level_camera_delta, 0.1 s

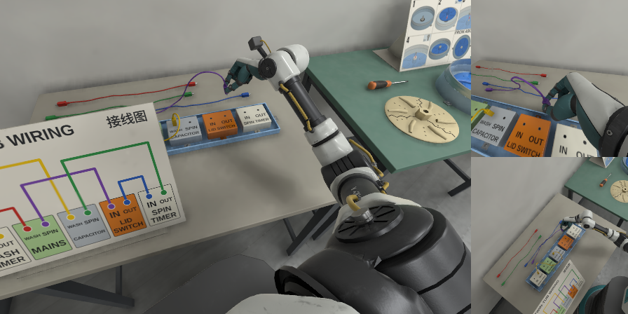R -12 434 607, -64 76 -12, -25 -5 97, 2, tips 15 35 124, 16 58 125, 6 45 63, -10 43 56, -22 42 51. Base. Camera 557, 2 80 60, 100 -3 0

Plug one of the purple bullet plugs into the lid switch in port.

R485518463492496512499t501511496i502488496m500500500r500500500l501500500 B500500500
